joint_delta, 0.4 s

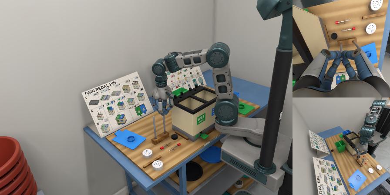R joints -31 0 3 108 -1 69 -3, 482 261 194, 0 0 -100, 82 58 0, 7, tips 0 -13 158, 14 0 158, 0 14 158, -13 0 158. Torso joints 574. Base. Camera -431 1003 926, 72 -50 -48, -61 -79 -10

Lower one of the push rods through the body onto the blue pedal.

R500500500500500500500493t500512493i484500490m500483489r516500490 B500500500
